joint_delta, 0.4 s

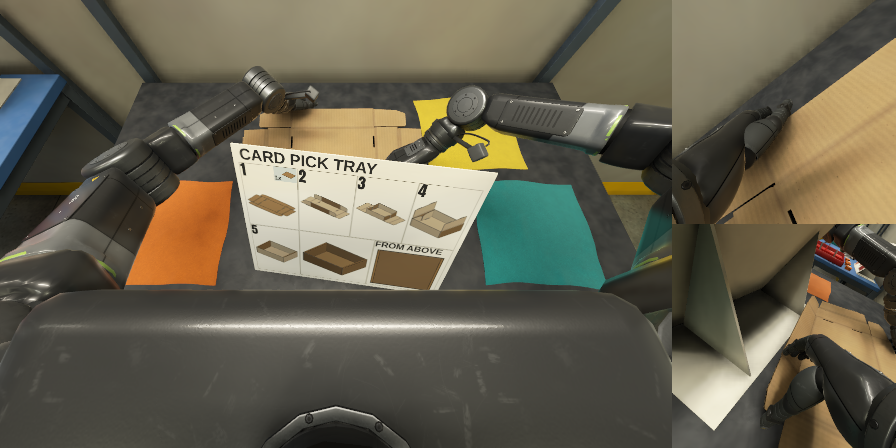R joints 81 49 -104 95 125 -59 -60, 366 -159 47, -29 -2 -96, -8 100 0, 96, tips 15 -12 123, 21 98 126, 4 106 126, -12 107 122, -28 104 102. L joints 61 23 -69 65 44 -53 42, 628 113 4, -4 -10 -99, -100 9 3, 0, tips 64 -95 80, 23 -80 105, 5 -84 111, -13 -79 106, -32 -69 91. Torso joints 327. Base. Head 0 66. Camera 61 -1 574, 39 0 -92, 0 -100 0

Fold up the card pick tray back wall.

R502497499497501493505499t500500500i500499501m499500500r500499499l500500500 L491514501536488488520500t500499499i500500500m500500500r500500500l500500500 B500500500
